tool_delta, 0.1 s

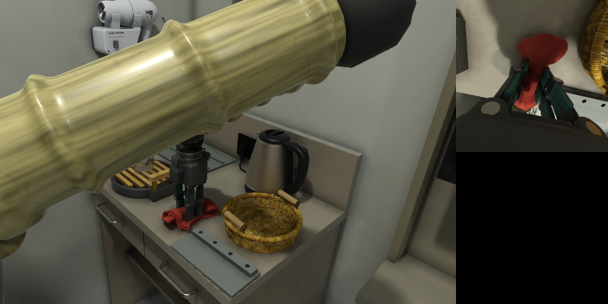R -74 493 713, 1 100 -1, 69 -1 -72, 24. Base. Camera 528, 2 42 91, 100 -5 0

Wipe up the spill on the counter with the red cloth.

R501474503501500500492 B500500500
